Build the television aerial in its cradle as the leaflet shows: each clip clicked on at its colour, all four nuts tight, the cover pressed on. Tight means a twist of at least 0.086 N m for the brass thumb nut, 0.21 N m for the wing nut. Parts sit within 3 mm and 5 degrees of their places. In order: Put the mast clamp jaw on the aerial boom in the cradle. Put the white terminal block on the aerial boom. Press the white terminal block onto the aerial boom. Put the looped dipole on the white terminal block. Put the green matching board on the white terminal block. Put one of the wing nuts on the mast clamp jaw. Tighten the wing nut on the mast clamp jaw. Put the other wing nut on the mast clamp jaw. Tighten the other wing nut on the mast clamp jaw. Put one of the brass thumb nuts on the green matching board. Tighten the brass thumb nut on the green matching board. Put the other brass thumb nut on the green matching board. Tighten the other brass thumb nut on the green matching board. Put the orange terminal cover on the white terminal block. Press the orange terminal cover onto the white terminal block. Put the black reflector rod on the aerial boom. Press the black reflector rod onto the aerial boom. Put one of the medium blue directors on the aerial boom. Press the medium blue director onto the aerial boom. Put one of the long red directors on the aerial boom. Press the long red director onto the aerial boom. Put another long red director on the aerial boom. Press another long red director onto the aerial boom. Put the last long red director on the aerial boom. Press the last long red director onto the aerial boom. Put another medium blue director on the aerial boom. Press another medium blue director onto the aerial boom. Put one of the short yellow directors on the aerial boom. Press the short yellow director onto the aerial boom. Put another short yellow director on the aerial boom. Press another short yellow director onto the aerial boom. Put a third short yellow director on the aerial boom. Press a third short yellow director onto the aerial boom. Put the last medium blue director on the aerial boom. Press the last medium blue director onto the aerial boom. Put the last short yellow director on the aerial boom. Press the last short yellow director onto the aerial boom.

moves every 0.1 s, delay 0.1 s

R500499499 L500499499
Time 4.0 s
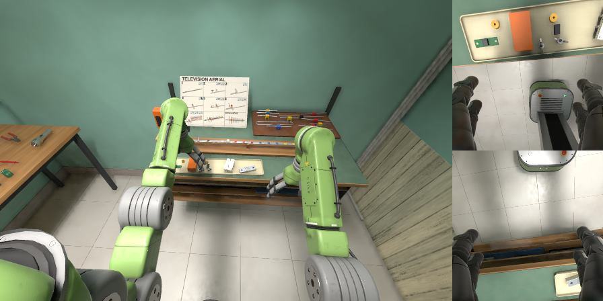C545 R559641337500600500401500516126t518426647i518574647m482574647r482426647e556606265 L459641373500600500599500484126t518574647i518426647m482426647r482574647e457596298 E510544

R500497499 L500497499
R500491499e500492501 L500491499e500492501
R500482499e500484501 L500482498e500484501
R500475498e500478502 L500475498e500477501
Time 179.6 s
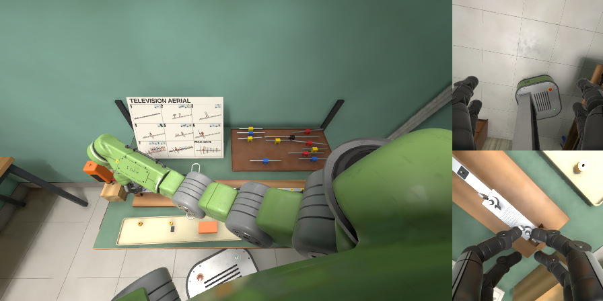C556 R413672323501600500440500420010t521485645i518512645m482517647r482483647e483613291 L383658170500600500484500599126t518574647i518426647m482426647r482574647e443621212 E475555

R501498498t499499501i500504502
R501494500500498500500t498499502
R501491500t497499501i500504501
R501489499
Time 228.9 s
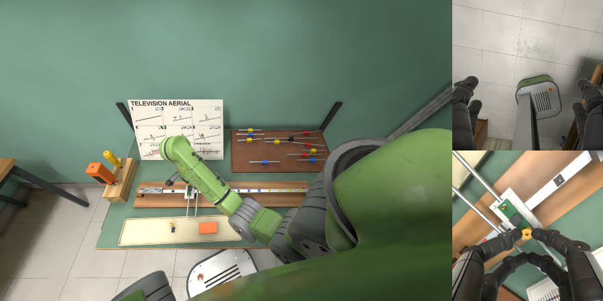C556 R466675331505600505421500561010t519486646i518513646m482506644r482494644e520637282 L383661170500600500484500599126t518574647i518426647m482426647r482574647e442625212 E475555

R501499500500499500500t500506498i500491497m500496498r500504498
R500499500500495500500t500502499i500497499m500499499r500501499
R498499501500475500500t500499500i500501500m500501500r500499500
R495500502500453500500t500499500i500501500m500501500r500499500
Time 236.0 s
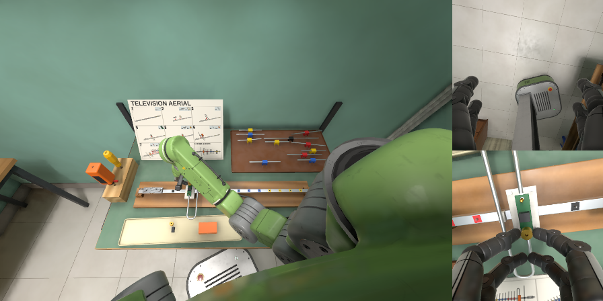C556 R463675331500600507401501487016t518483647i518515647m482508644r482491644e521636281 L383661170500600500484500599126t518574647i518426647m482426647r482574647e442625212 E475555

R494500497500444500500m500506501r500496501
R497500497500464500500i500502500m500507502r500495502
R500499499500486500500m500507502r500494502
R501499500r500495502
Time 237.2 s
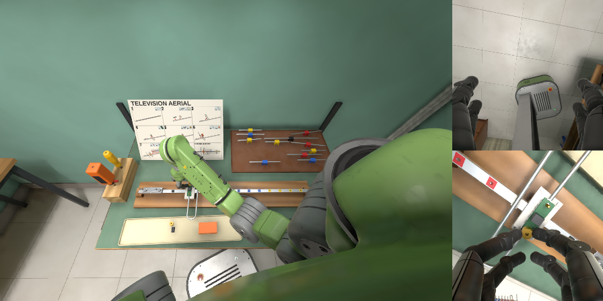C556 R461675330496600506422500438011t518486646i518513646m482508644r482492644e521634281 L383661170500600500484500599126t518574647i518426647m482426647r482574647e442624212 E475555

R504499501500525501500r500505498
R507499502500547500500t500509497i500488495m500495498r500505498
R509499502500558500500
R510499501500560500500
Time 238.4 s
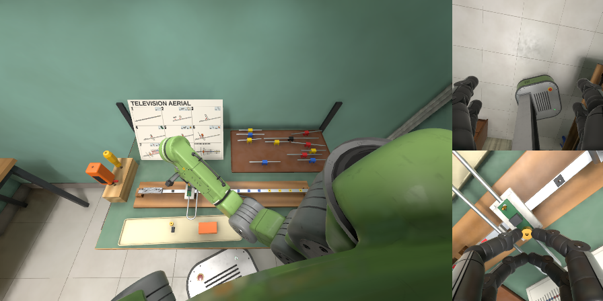C556 R466675331505600506421500561010t518487646i518513646m482506643r482494643e520637281 L383661170500600500484500599126t518574647i518426647m482426647r482574647e442625212 E475555

hold
Rt500504498i500494498m500498499r500502499
R501499500500495500500t500499500i500499500m500499500r500501500
R498500501500475500500i500501500m500501500r500499500
R495500502500454500500t500499500i500502500m500502500r500498500
R493500502500443500500t500498500i500502500m500503500r500497500
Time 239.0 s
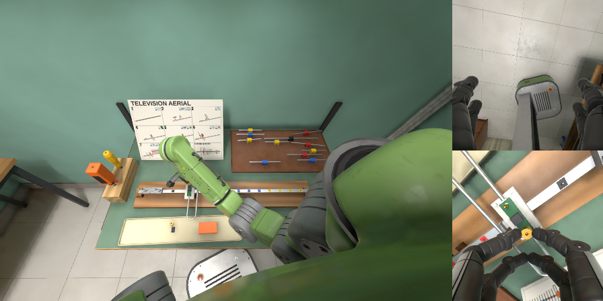C556 R465675331504600506413500549013t518485647i518514646m482507644r482493644e520637281 L383661170500600500484500599126t518574647i518426647m482426647r482574647e442625212 E475555

R493499501500440500500t500497500i500503500m500503500r500497500
R493499499500439500500i500502500
R494499497500444500500m500503501r500497501
R497500497500464500500i500501500m500505502r500495502
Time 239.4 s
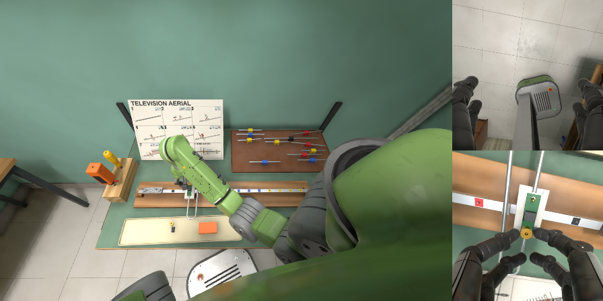C556 R461675331497600506410500456019t518482647i518517646m482510644r482490643e521635281 L383661170500600500484500599126t518574647i518426647m482426647r482574647e442625212 E475555

Rm500506502r500494502
R501499499500498501500i500501500m500505502r500494502
Rm500504501
hold
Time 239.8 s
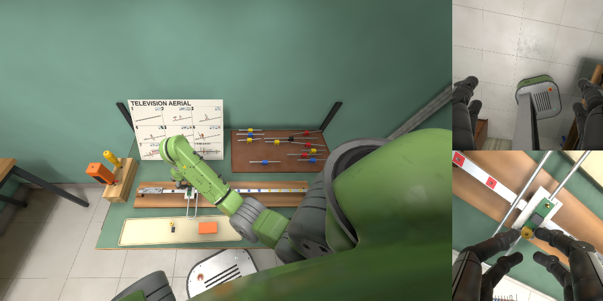C556 R461675331495600506422500438020t518482647i518518646m482516646r482484646e521635281 L383661170500600500484500599126t518574647i518426647m482426647r482574647e442625212 E475555

Rt501503500i500498500m500498500r500501500
R502500500t501505500i500496500m500496500r500504500
Ri500496500e500495500
Rt500501500i500499500m500499500r500501500
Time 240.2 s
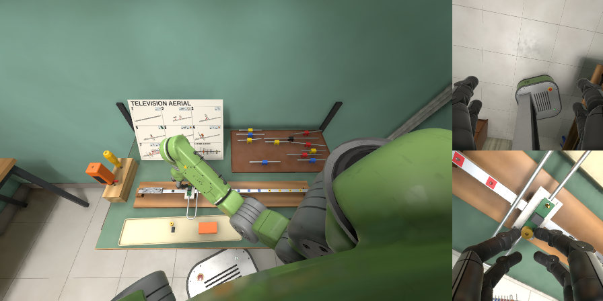C556 R461675331495600505422500438015t519485647i518516646m482515646r482485646e521635281 L383661170500600500484500599126t518574647i518426647m482426647r482574647e442625212 E475555

Rt500503498i500496498m500497498r500503498
Rt500507497i500491496m500492497r500507497
R501500500500505500500t500509496i500488495m500489495r500510496
R504499501500525500500m500491497
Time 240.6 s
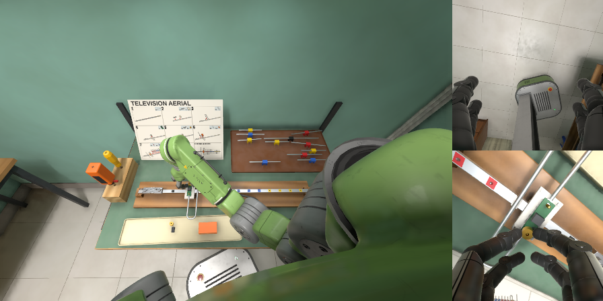C556 R461675331496600506420500440012t519486646i518514646m482508643r482491644e521634281 L383661170500600500484500599126t518574647i518426647m482426647r482574647e442625212 E475555

R507499502500547500500t500509497i500488496m500494498r500506498
R509499502500558500500
R510499501500560500500
R510499498500560500500
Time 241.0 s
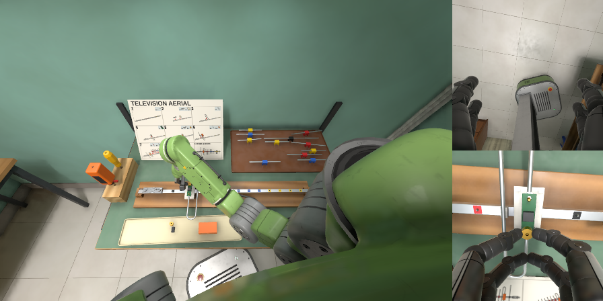C556 R464675332501600507401500512011t519487646i518513646m482506643r482493643e521636281 L383661170500600500484500599126t518574647i518426647m482426647r482574647e442625212 E475555

R508499497500556500500
R505499498500535500500
R503499499500513500500
hold
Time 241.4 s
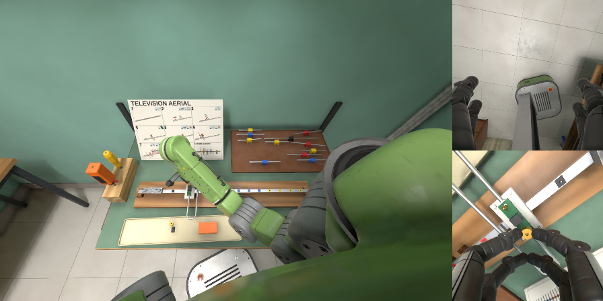C556 R466675331505600506421500561011t518487646i518513646m482506643r482493643e520637282 L383661170500600500484500599126t518574647i518426647m482426647r482574647e442625212 E475555

hold
Rt500507497i500492497m500497499r500503499
R500500500500495501500t500502499i500497499m500499500r500501500
R498500501500475501500t500499500i500501500m500501500r500499500
R495499502500454500500t500499500i500501500m500501500r500499500
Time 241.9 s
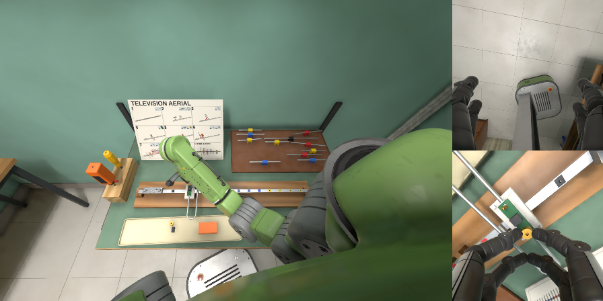C556 R466675331504600506417500555012t518486647i518514646m482506644r482493644e521637281 L383661170500600500484500599126t518574647i518426647m482426647r482574647e442625212 E475555

R493500502500443500500t500499500i500502500m500502500r500498500
R493500501500440500500t500498500i500502500m500503500r500497500
R493499498500440500500t500498500
R494499496500443500500m500504501r500496501
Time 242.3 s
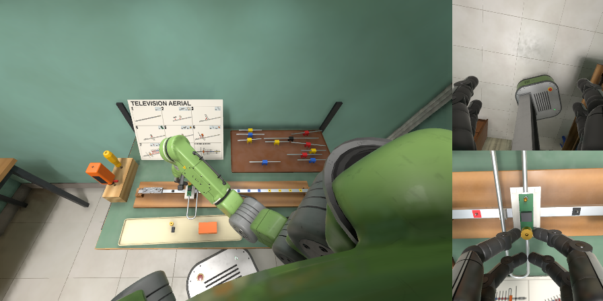C556 R462675332498600506403500476016t518484647i518516646m482509644r482490644e521635281 L383661170500600500484500599126t518574647i518426647m482426647r482574647e442625212 E475555

R497500497501464500500t500499500i500501500m500506502r500495502
Ri500501500m500507502r500494502e501494499
R501499500500498501500i500501500m500506502r500495502
hold
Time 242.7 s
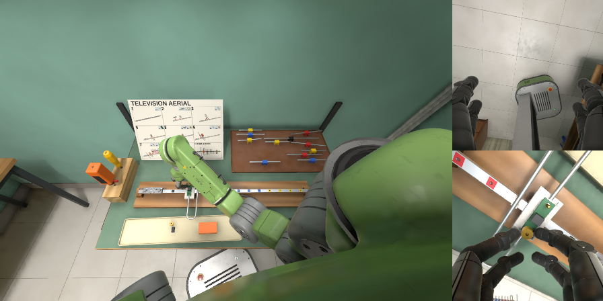C556 R461675331496600506422501438019t518482647i518517646m482514645r482486645e521634281 L383661170500600500484500599126t518574647i518426647m482426647r482574647e442625212 E475555

Rr500498501
Rt500503500i500498501m500499501r500502501
Rt500505500i500496500m500496500r500504500
Ri500495500r500505500
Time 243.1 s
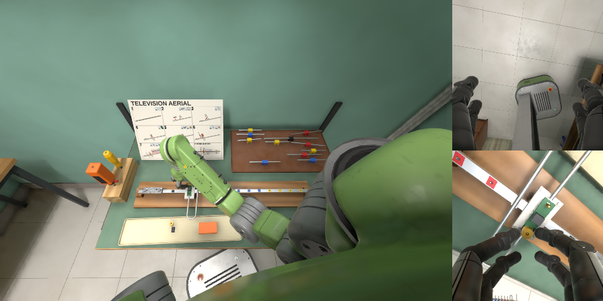C556 R461675331495600505422500438015t518485647i518516647m482516647r482484647e521634281 L383661170500600500484500599126t518574647i518426647m482426647r482574647e442625212 E475555

Rt500503499i500495499m500495499r500505499
Rt500506498i500491497m500492497r500508497
Rt500509496i500488495m500489495r500511495
R502499500500505500500t500508496i500489495m500492496
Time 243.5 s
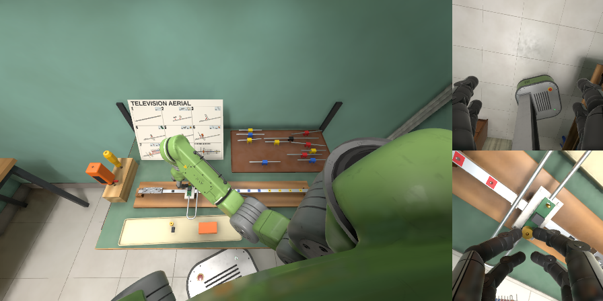C556 R461675331495600505422500438011t518487647i518513646m482508644r482493644e521634281 L383661170500600500484500599126t518574647i518426647m482426647r482574647e442625212 E475555

R504499501500525500500t500508497i500489496
R507499502500547500500m500496499r500504499
R509499501500558500500t500508497i500488495m500495499r500505498
R510499500500560500500
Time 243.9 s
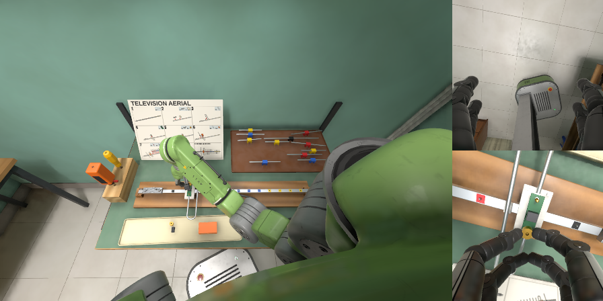C556 R463675331499600507401500490010t518487646i518513646m482507644r482494644e521635281 L383661170500600500484500599126t518574647i518426647m482426647r482574647e442625212 E475555

R509499498500560500500t500508497i500490496m500496499r500504499
R508500497500556500500t500507498i500491497m500498499r500503499
R505499498500536500500t500506498i500492497r500502499
R503499499t500506498i500493498m500499500r500501500
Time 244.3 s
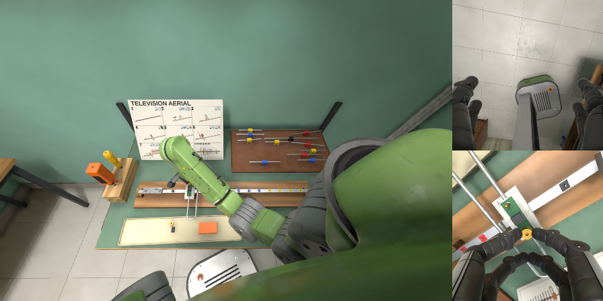C556 R466675331504600506420500559011t518486647i518513646m482507644r482494644e520637281 L383661170500600500484500599126t518574647i518426647m482426647r482574647e442625212 E475555

Rt500505498i500495498m500501500r500499500
Ri500496499m500502501r500499501
Rt500503499i500497499
Rt500501500i500499500m500499500
R500500500500496501500t500499500i500500499m500499500
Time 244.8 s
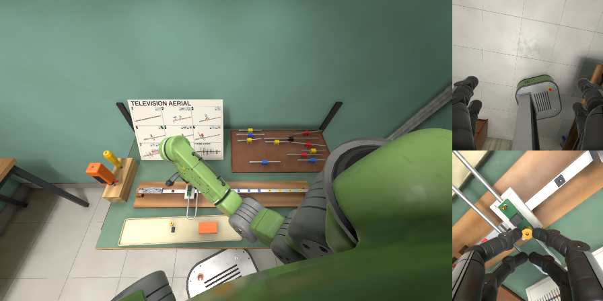C556 R466675331505600506420500561012t518486647i518514647m482508645r482492645e520637281 L383661170500600500484500599126t518574647i518426647m482426647r482574647e442625212 E475555

R498500501500475500500t500499500i500501500m500500499r500499500
R495499502500454500500t500498500i500502500m500502500r500498500
R493499502500442500500t500498500i500503500m500503500r500497500
R493500501500440500500t500496500i500504500m500505501r500496500
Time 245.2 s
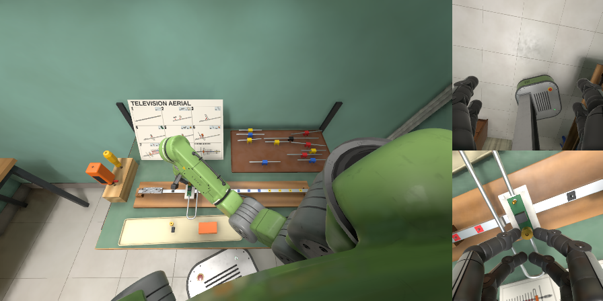C556 R464675331501600507400500509016t518484647i518516647m482509644r482491645e521636281 L383661170500600500484500599126t518574647i518426647m482426647r482574647e442625212 E475555

R493500498500440500500i500502500m500504500
R494500496500444500500t500499500m500505501r500495501
R497499497500464500500t500500499m500505501r500495501
R499499499500486501500r500495501
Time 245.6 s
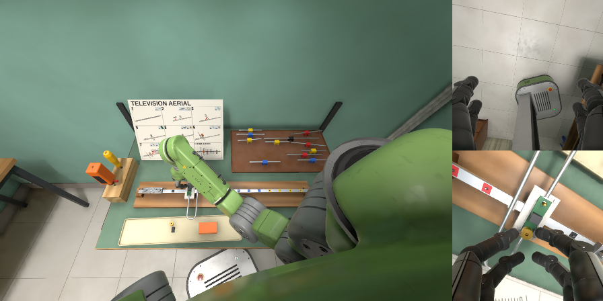C556 R461675331496600505420501439021t518481647i518518647m482515645r482486646e521634281 L383661170500600500484500599126t518574647i518426647m482426647r482574647e442625212 E475555

R501499500m500503501r500496501
Rm500502501
Rt500502500i500497500m500499501r500502500
Rt500504500i500495500m500496500r500505500
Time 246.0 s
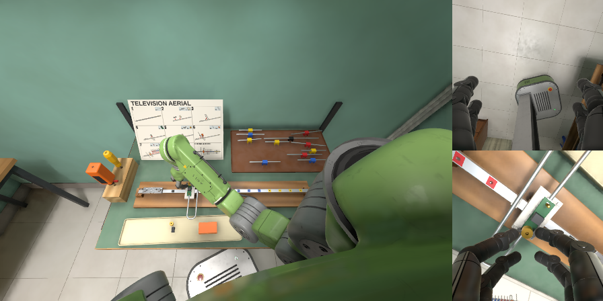C556 R461675331496600505422500438021t518481646i518518647m482517646r482483647e521635281 L383661170500600500484500599126t518574647i518426647m482426647r482574647e442625212 E475555

Rt500504500i500495500m500495500
Rt500504500
Rt500502499i500495498m500496498r500503498
Rt500505497i500490495m500492496r500508496
R502500500500505500500t500508496i500486494m500489495r500511495
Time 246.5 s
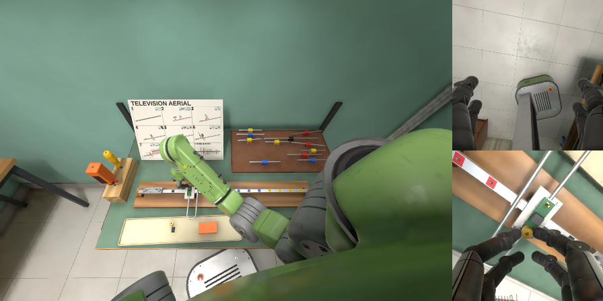C556 R461675331496600505422500438013t518485646i518514647m482512646r482489646e521635281 L383661170500600500484500599126t518574647i518426647m482426647r482574647e442625212 E475555

R505499501500525500500i500488495
R508499502500547500500i500488495
R509499502500558500500
R510499501500560500500
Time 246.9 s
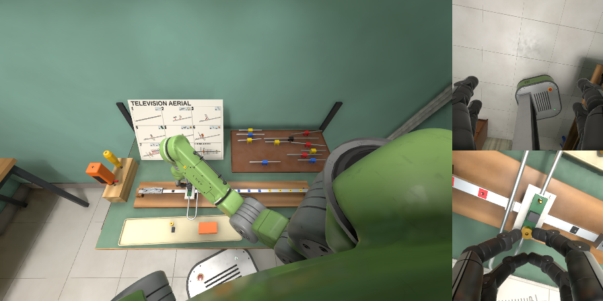C556 R462675331498600506405500468011t518486646i518513646m482506643r482494643e521635281 L383661170500600500484500599126t518574647i518426647m482426647r482574647e442625212 E475555

R510499498500560500500t500508497
R509499497500556500500
R505499498500536500500
R502499499
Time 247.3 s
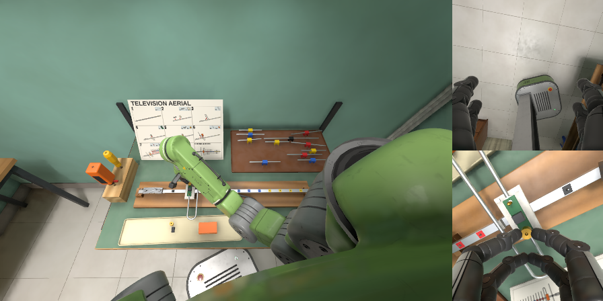C556 R466675331504600506418500557011t518486646i518512646m482506643r482494643e520637282 L383661170500600500484500599126t518574647i518426647m482426647r482574647e442625212 E475555

hold
hold
hold
Rt500504499i500494498m500497499r500503499
R501499500500495500500t500501500i500499500m500499500r500501500
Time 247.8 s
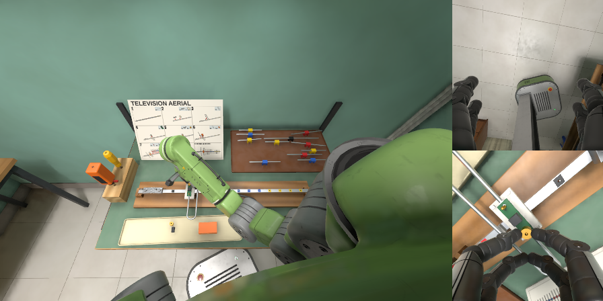C556 R466675331505600505421500561011t518486646i518512646m482506643r482494643e520637282 L383661170500600500484500599126t518574647i518426647m482426647r482574647e442625212 E475555

R498500501500475500500t500499500i500501500m500501500r500499500
R495500502500454500500t500499500i500502500m500502500r500498500
R494499501500443500500t500498500m500502500r500498500
R493499500500440500500
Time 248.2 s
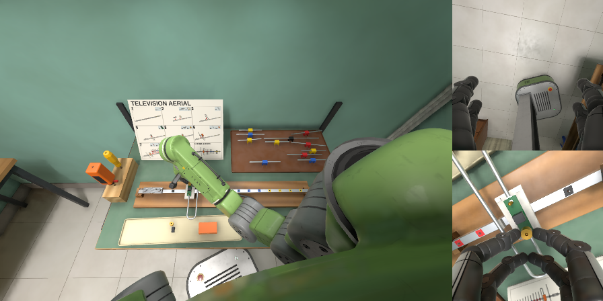C556 R464675332502600507402501520015t518484646i518514646m482508644r482492644e520636281 L383661170500600500484500599126t518574647i518426647m482426647r482574647e442625212 E475555

R493500498500440500500i500501500m500501500
R494500497500444500500t500501500
R497500498500464500500
R500499499i500502500m500504501r500496501
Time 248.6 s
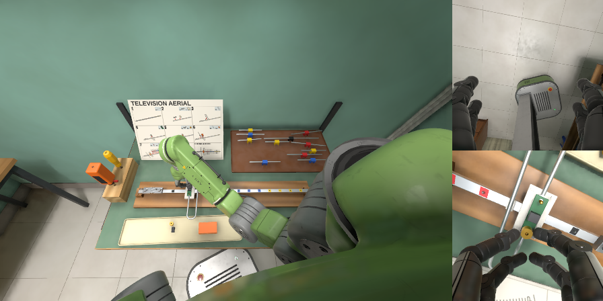C556 R461675331497600506415501448016t518483646i518515646m482509644r482491644e521635281 L383661170500600500484500599126t518574647i518426647m482426647r482574647e442625212 E475555

Rt500499500m500506502r500493502
Ri500502500m500507502r500493502
Rt501502500i500498500m500502502r500499502
R501499500500500501500t501502499r500501500
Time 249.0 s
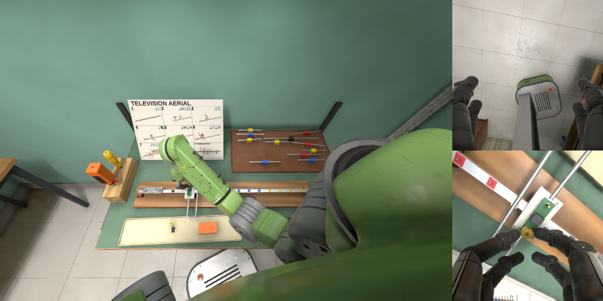C556 R461675331496600506422501438018t518483646i518517646m482515645r482485646e521635281 L383661170500600500484500599126t518574647i518426647m482426647r482574647e442625212 E475555

Rt501505498i500493497m500493498r500507498
Rt500503500i500497500m500498500r500502500
Rt500501500i500497499m500498499r500502500
Rt500504499i500493498m500495498r500505498
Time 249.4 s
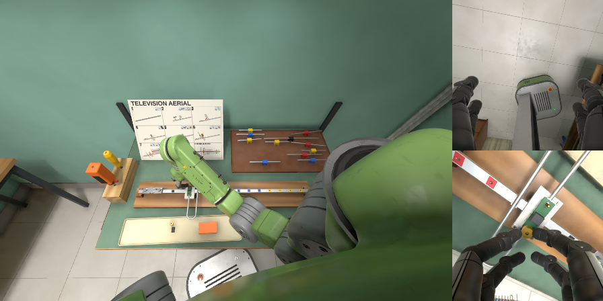C556 R461675331496600505422500438013t519486646i518514646m482512645r482489646e521635281 L383661170500600500484500599126t518574647i518426647m482426647r482574647e442625212 E475555

R502500500500504500500t500508497i500488495m500490496r500510496
R505500501500525500500
R508500502500547500500t500508497i500488496m500493498r500507498
R509500501500558500500
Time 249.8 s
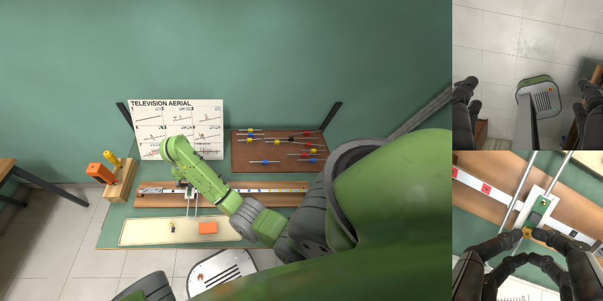C556 R462675331498600507405500469010t519487646i518513646m482506644r482494644e521636281 L383661170500600500484500599126t518574647i518426647m482426647r482574647e442625212 E475555

R510500500500560500500
R509499498500560500500t500508497
R509499497500556500500
R505500497500536500500
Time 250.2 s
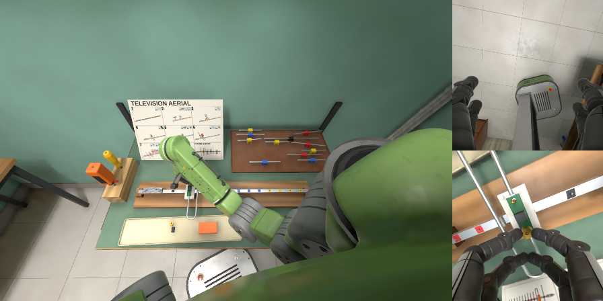C556 R466675331504600506414500551010t518486646i518513646m482506644r482494644e520637282 L383661170500600500484500599126t518574647i518426647m482426647r482574647e442625212 E475555

R503500499
hold
hold
Rt500506498i500492497m500496498r500504498
R500500500500496501500t500502499i500497499m500499499r500501499
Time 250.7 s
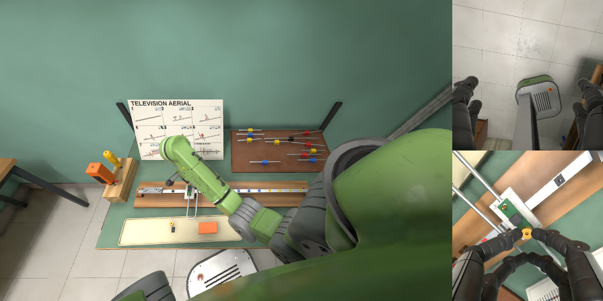C556 R466675331505600505421501561010t518486646i518513646m482506644r482494644e520637282 L383661170500600500484500599126t518574647i518426647m482426647r482574647e442625212 E475555

R498500501500480501500t500499500i500501500m500501500r500499500
R496500502500463500500t500499500i500502500m500501500r500499500
R495501502501453500500t500499500i500502500m500502500r500498500
R495500501501451500500t500498500i500502500m500503500r500497500
